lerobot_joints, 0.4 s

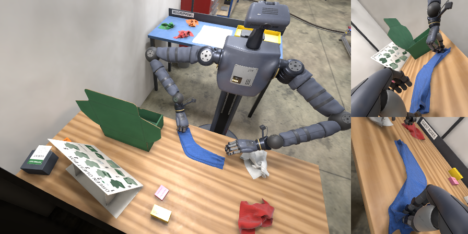R joints 32 85 -83 132 15 -28 50, 322 -266 17, 0 0 -100, 83 56 0, 0, tips 15 39 125, 21 51 126, 4 51 125, -13 47 122, -28 49 109. L joints 67 53 -100 113 109 -12 -48, 430 46 92, 10 -41 -91, -23 88 -42, 56, tips 15 -12 124, 21 -83 125, 4 -83 125, -13 -83 122, -28 -84 109. Torso joints 724. Base. Camera 1003 -134 962, -62 -18 -76, -30 95 2
{"right_j1.pos": 32.5, "right_j2.pos": 84.8, "right_j3.pos": -82.9, "right_j4.pos": 132.2, "right_j5.pos": 15.4, "right_j6.pos": -28.2, "right_j7.pos": 49.8, "right_grip.pos": 0, "right_thumb_x.pos": 14.6, "right_thumb_y.pos": 38.6, "right_thumb_z.pos": 125.4, "right_index_x.pos": 21.4, "right_index_y.pos": 51.4, "right_index_z.pos": 126.0, "right_middle_x.pos": 4.3, "right_middle_y.pos": 50.9, "right_middle_z.pos": 125.3, "right_ring_x.pos": -12.7, "right_ring_y.pos": 47.3, "right_ring_z.pos": 121.8, "right_little_x.pos": -27.5, "right_little_y.pos": 49.0, "right_little_z.pos": 109.3, "left_j1.pos": 66.9, "left_j2.pos": 53.1, "left_j3.pos": -99.9, "left_j4.pos": 113.3, "left_j5.pos": 109.4, "left_j6.pos": -12.1, "left_j7.pos": -48.3, "left_grip.pos": 58, "left_thumb_x.pos": 15.1, "left_thumb_y.pos": -11.6, "left_thumb_z.pos": 124.3, "left_index_x.pos": 21.3, "left_index_y.pos": -82.8, "left_index_z.pos": 124.8, "left_middle_x.pos": 3.9, "left_middle_y.pos": -82.7, "left_middle_z.pos": 125.0, "left_ring_x.pos": -12.6, "left_ring_y.pos": -82.8, "left_ring_z.pos": 121.9, "left_little_x.pos": -27.7, "left_little_y.pos": -84.5, "left_little_z.pos": 109.1, "t1.pos": 723.8, "forward.pos": 0.0, "left.pos": 0.0, "turn_left.pos": 0.0}

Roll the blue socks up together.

{"right_j1.pos": 35.7, "right_j2.pos": 83.6, "right_j3.pos": -82.8, "right_j4.pos": 132.7, "right_j5.pos": 25.4, "right_j6.pos": -33.6, "right_j7.pos": 42.2, "right_grip.pos": 0, "right_thumb_x.pos": 20.2, "right_thumb_y.pos": 79.0, "right_thumb_z.pos": 103.9, "right_index_x.pos": 18.8, "right_index_y.pos": 28.8, "right_index_z.pos": 114.8, "right_middle_x.pos": 4.9, "right_middle_y.pos": 40.8, "right_middle_z.pos": 119.8, "right_ring_x.pos": -12.7, "right_ring_y.pos": 47.9, "right_ring_z.pos": 121.8, "right_little_x.pos": -27.7, "right_little_y.pos": 49.7, "right_little_z.pos": 109.3, "left_j1.pos": 66.9, "left_j2.pos": 53.0, "left_j3.pos": -99.8, "left_j4.pos": 113.2, "left_j5.pos": 109.5, "left_j6.pos": -12.2, "left_j7.pos": -48.4, "left_grip.pos": 59, "left_thumb_x.pos": 15.2, "left_thumb_y.pos": -11.6, "left_thumb_z.pos": 124.2, "left_index_x.pos": 20.9, "left_index_y.pos": -83.6, "left_index_z.pos": 124.7, "left_middle_x.pos": 3.8, "left_middle_y.pos": -82.5, "left_middle_z.pos": 125.0, "left_ring_x.pos": -12.5, "left_ring_y.pos": -82.8, "left_ring_z.pos": 121.8, "left_little_x.pos": -27.6, "left_little_y.pos": -84.5, "left_little_z.pos": 109.1, "t1.pos": 723.6, "forward.pos": 0.0, "left.pos": 0.0, "turn_left.pos": 0.0}
